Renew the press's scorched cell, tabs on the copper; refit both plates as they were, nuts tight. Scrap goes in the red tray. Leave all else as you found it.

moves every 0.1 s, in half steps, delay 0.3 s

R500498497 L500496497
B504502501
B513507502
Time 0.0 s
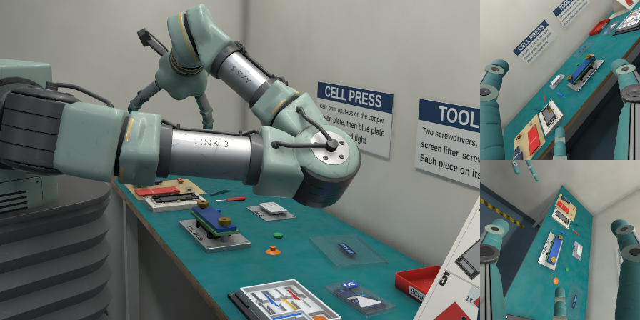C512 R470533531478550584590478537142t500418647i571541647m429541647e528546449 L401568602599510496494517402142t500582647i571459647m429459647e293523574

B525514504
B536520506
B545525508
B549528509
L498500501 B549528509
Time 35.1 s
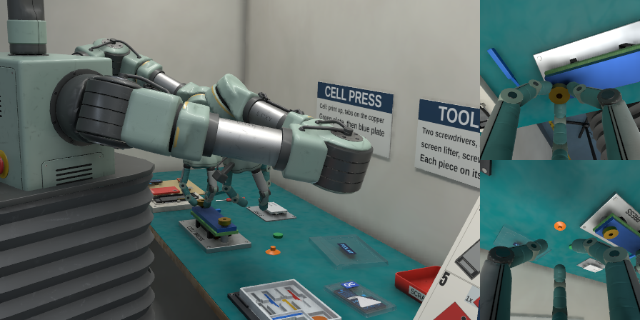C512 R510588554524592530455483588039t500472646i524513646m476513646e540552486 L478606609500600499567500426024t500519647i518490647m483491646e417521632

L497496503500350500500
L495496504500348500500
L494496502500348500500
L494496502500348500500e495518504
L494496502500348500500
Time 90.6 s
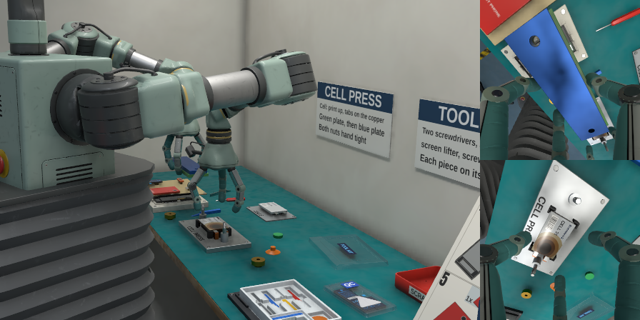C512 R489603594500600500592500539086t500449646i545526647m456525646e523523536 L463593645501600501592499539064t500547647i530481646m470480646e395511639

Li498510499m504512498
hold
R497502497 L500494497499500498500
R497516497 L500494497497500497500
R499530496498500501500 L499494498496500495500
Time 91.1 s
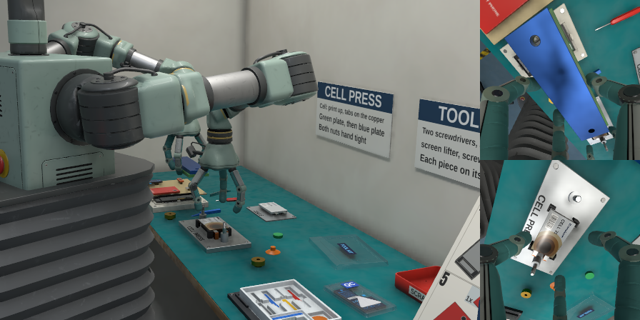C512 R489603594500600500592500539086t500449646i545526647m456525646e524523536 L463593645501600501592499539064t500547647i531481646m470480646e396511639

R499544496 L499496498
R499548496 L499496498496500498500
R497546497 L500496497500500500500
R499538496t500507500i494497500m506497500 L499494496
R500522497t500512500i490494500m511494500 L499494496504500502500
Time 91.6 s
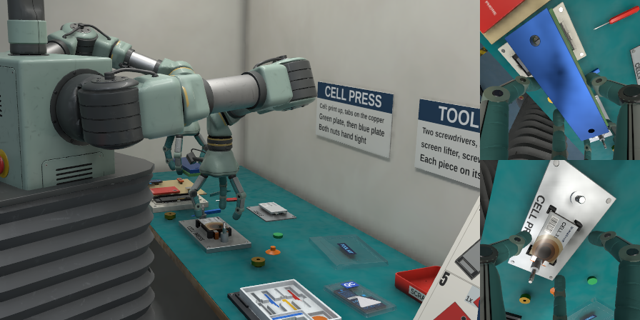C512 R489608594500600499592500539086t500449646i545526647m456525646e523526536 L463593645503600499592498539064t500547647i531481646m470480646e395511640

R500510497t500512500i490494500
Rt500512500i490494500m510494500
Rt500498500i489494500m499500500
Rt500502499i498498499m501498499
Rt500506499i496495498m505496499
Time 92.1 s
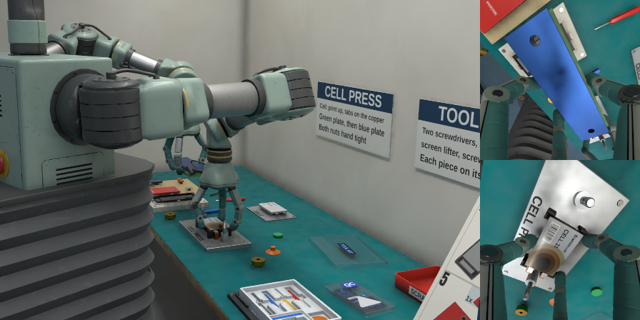C512 R489614594500600499592501539069t500457647i536522647m465521647e523531537 L463593645502600500592498539064t500547647i531481646m470480646e395511639

Rt500512498i493494497m511492497
Rt500514497i490492496m513491496
hold
Rt500516497i491493497m509493497
Rt500516497m507493498
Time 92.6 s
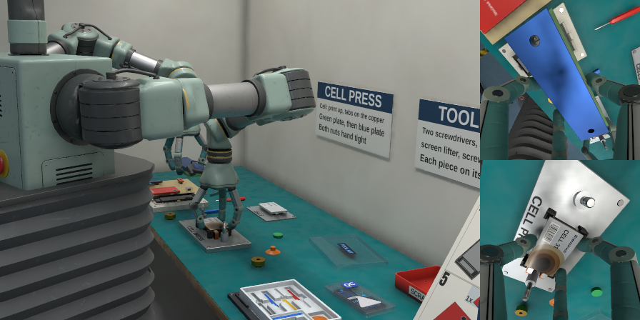C512 R489615593500600499592501539056t500457647i527518645m473517645e523531537 L463593645502600500592499539064t500547647i531481646m470480646e395511639

Ri493493498
Ri495492498
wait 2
R502480499m505492498
R502464499 L500494497501500502500
R502442499
R499432496i496491498m505491498 L499494496
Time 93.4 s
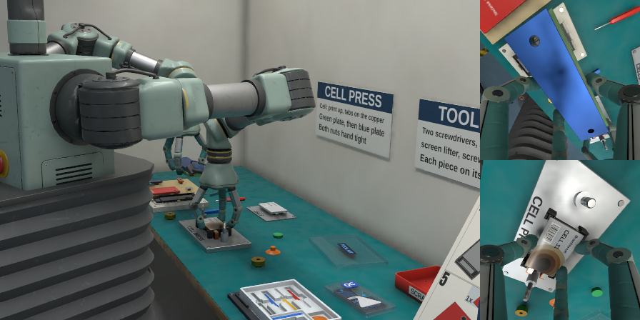C512 R489615593500600499592501539051t500458647i524517645m476517645e523531537 L463593645502600500592498539064t500547647i531481646m470480646e395511639

R499432496
R499444496500508500500
R497462497500544500500
R497480497500586500500i496490497m504490497
R499492498500618500500
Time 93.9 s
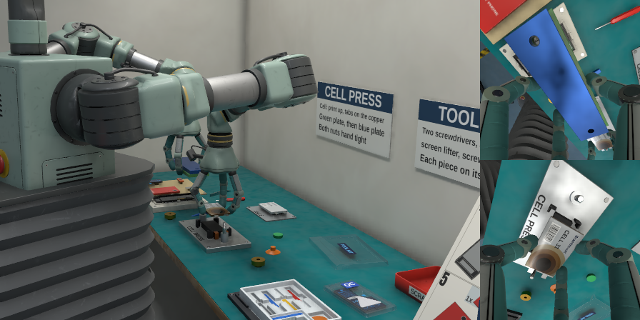C512 R489604594500600500592500539051t500458647i524517645m476517645e523524536 L463593645501600500592499539064t500547647i531481646m470480646e396511639

R500496497500634500500i493493497m507493497
R500496497500640500500
R499498496500642500500
R497498497500642500500
R499498496500642500500
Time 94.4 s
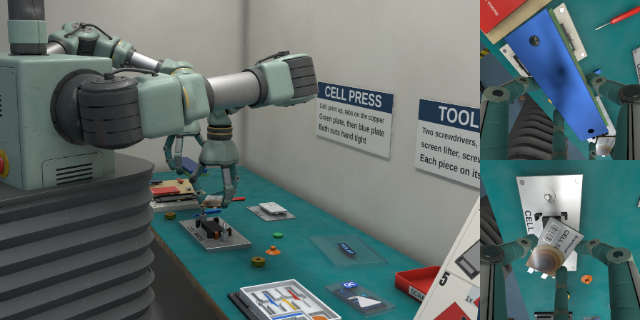C512 R489601594500600500597500475051t500459647i524517645m476517645e524524535 L463593645501600500592499539064t500547647i531481646m470480646e396511639

R500498497500642500500
R500496497499642498500
R500498497499640498500
R499496498499640498500
R497498497500642500500i495491497m506491497e502542499 Le507504499
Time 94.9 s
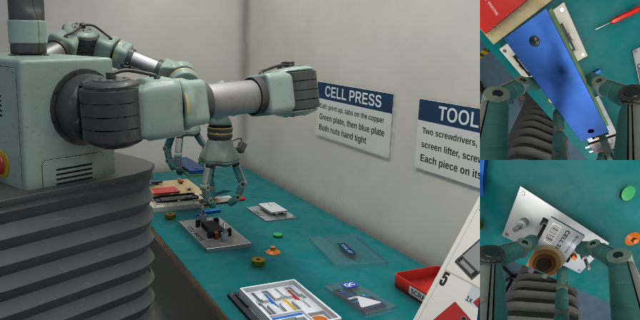C512 R489601594499600500533500406051t500459647i523518645m476518645e525529534 L463593645501600500592499539064t500547647i531481646m470480646e396511639

R497498497500642500500
R499498496500642500500
R500494497500634500500
R500482497500598500500
R503468495
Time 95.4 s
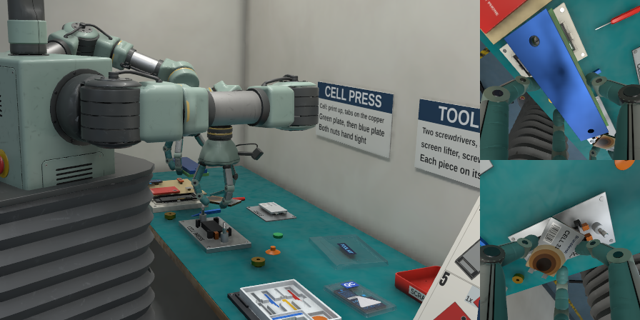C512 R489601594500600500440499420051t500459647i524518645m476518645e526536534 L463593645501600500592499539064t500547647i531481646m470480646e396511639

R522466479499522498500
R540472463
R538484465
R523490475
hold
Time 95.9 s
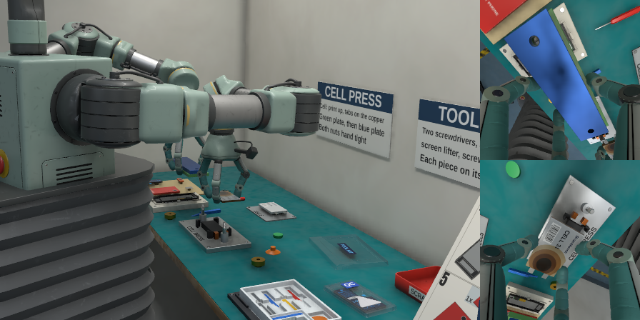C512 R491597592500600500408500461051t500459647i524518645m476518645e526538532 L463593645501600500592499539064t500547647i531481646m470480646e396511639

hold
hold
R500498497
R500498497
R519498482m505490497
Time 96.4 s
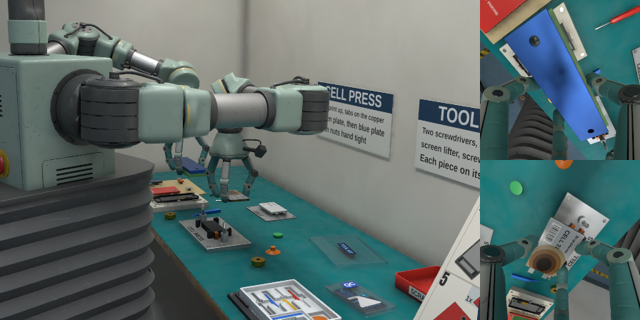C512 R495596589500600499408500462051t500459647i524518645m476518645e529536528 L463593645501600500592499539064t500547647i531481646m470480646e396511639

R552498453
R585496427503502500500
R605496411i494492498m507492497
R610496404
R611498403500500500500
R611498405
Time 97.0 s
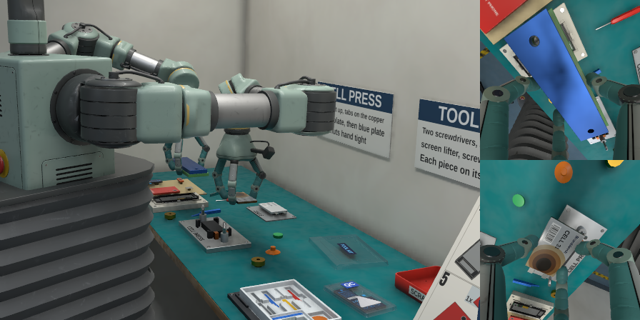C512 R501596584500600499408500462051t500459647i523518645m476518645e533536521 L463593645501600500592499539064t500547647i531481646m470480646e396511639

R611498405
R611496405
R611496405
R610496404
R610498404
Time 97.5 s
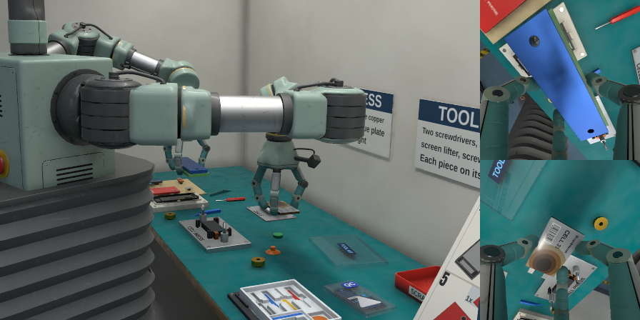C512 R524596565499600500407499462051t500459647i524518645m476518645e541534496 L463593644501600500592499539064t500547647i531481646m470480646e396511639

R610498404500500497500
R611496405
R611496405
R610496407
R608496405
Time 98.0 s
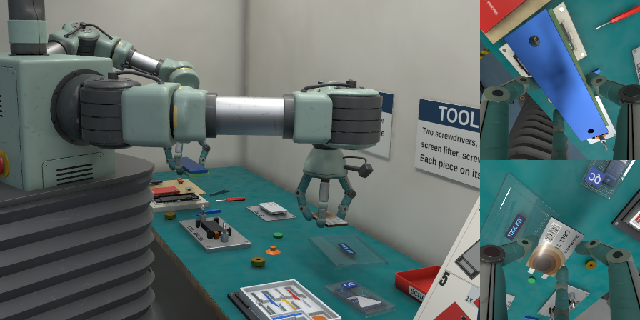C512 R547596546499600500407500462051t500459647i524518645m476518645e542533475 L463593644501600500592499539064t500547647i531481646m470480646e396511639

R608496405
R608496405
R608496405
R602506410
R593520418
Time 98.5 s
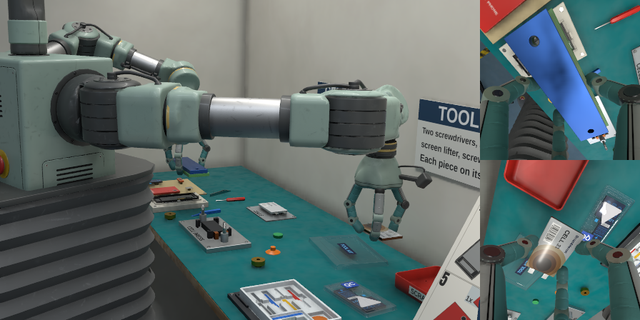C512 R570596527500600501407500462051t500459647i524518645m476518645e540532463 L463593644501600500592499539064t500547647i531481646m470480646e396511639

R572536436
R543544461
R519538482
R503522495
R499508498
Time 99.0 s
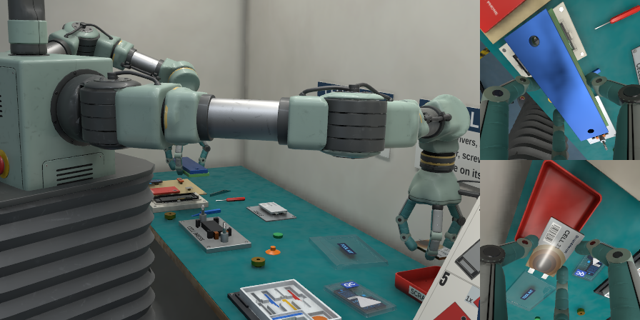C512 R591599510500600501407500462051t500459647i524518645m476518645e540533461 L464593644501600500592499539064t500547647i531481646m470480646e396511639

hold
hold
Ri493492496m506491497
hold
hold
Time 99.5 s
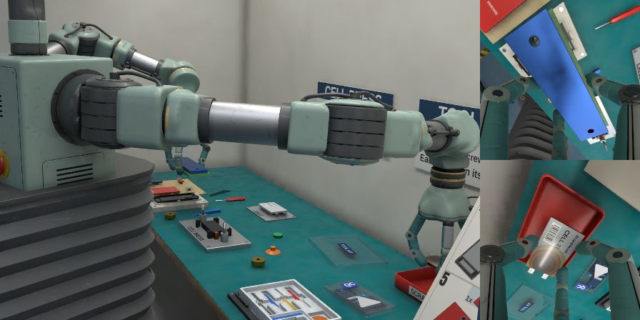C512 R593605508500600500407500462051t500459647i524518645m476518645e540536462 L463593644501600500592499539064t500547647i531481646m470480646e396511639

R494494502 L496496501
L494496502
R494494502
hold
Ri495491498
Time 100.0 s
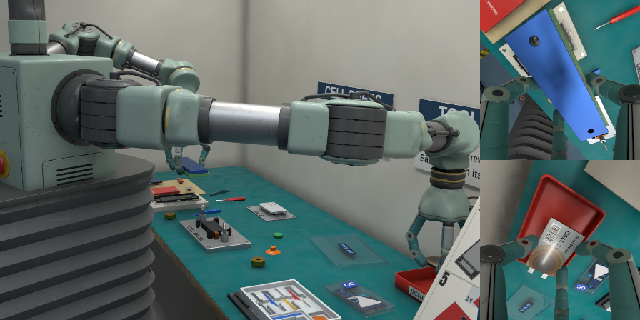C512 R593605508500600500407500462051t500459647i523518644m476518645e540536462 L464593644501600500592499539064t500547647i531481646m470480646e396511639

hold
hold
R497510500
R499526498500498500500 L497494500501500502500
R500538497
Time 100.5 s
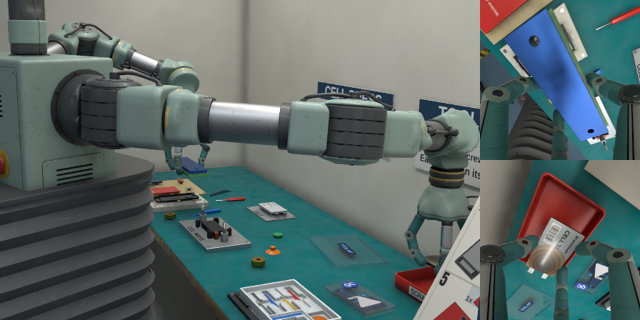C512 R593604508500600500407501462051t500459647i523518645m476518645e540536462 L463593645501600500592499539064t500547647i531481646m470480646e395511639

R500542497500498500500 L499494498501500504500
R499542498
R499542498
R496538498 L494496500502500499500
R496532498t500511498i495494498m505494498 L494496500500500497500
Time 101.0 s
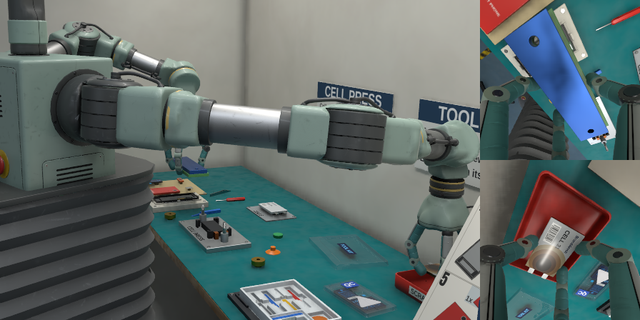C512 R594610508500600500408500461051t500459647i523518645m476518645e540538463 L463593645500600501592500539064t500547647i531481646m470480646e396511639

R496520498t500504499i498498499m502498499 L494496500502500496500
Rt500499500i501500500m499500500
R497500500t500498500i502501500m498501500
Rt500497500i503501500m497501500 L499494498500502497500
Rt500496500i504502500m496502500
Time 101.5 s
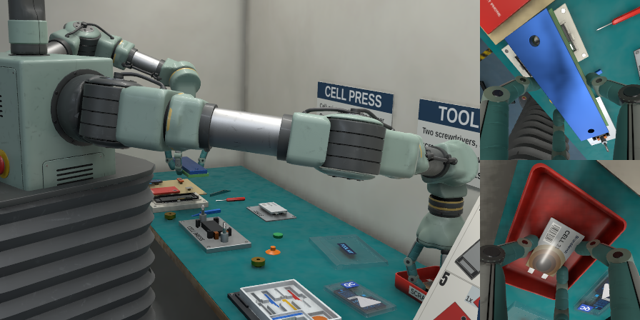C512 R594618508500600500408500461051t500459647i523518645m476518645e540542464 L463593645499600501592500539064t500547647i531481646m470480646e396511639

Rt500495500i511504501m490504501
Rt500499500i511503501m490503501
Rt500503500i509501501m491501501
R497488500
R497470500
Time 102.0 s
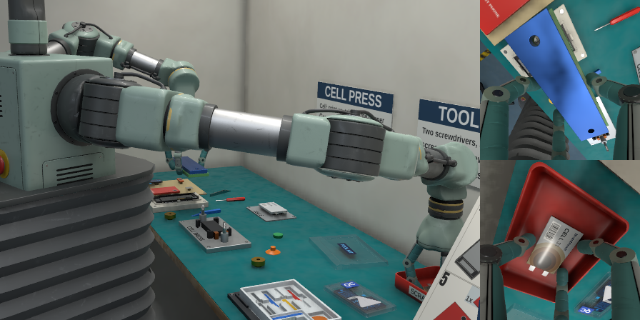C512 R594619508500600500408500461062t500453647i528521645m471521645e540542464 L463593645501600501593499538064t500547647i531481646m470480646e395511639

R497448500 Li498511498
R496428501
R487412509i501500500
R477400525
R461406547 L497496500500500500500
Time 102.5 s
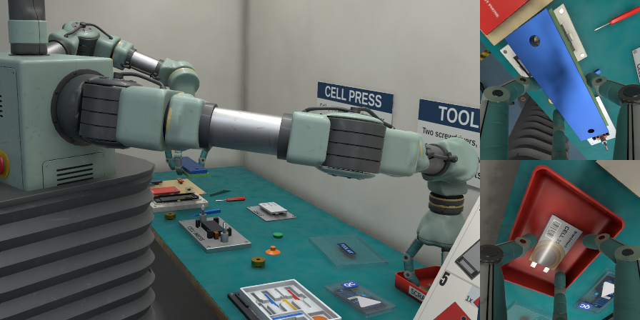C512 R594615508500600500408500461071t500456647i537522646m463522646e540541464 L463593645501600501593499538064t500547647i531481646m470480646e395511639

R443428572
R429456592
R422476603
R418488607
R416494608
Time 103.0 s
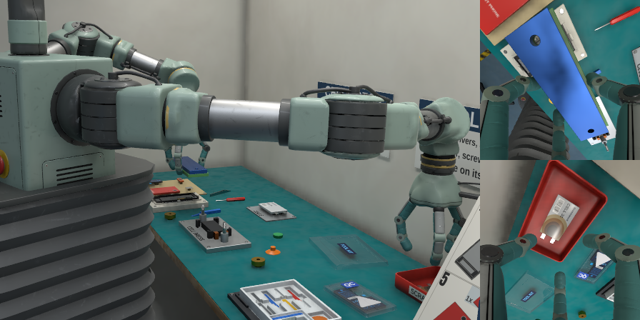C512 R589598514500600501408501461071t500456647i538522646m463522646e540533462 L463593645501600501593499538064t500547647i531481646m470480646e396511639

R415496607
R416496608 L496494498
R418496604
R422496600
R434496585
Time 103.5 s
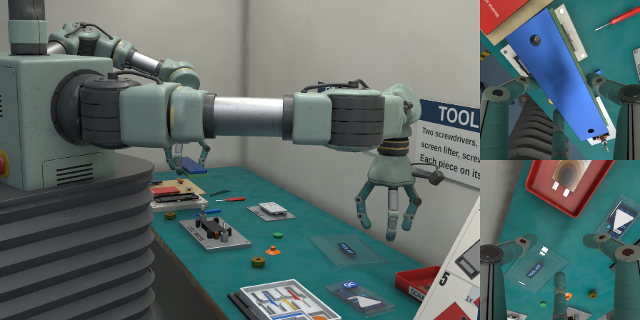C512 R573596536501600500408501461071t500456647i538522646m463522646e541533472 L463593645500600501593499538064t500547647i531481646m470480646e396511639

R448496565
R464498541
R478498521
hold
hold
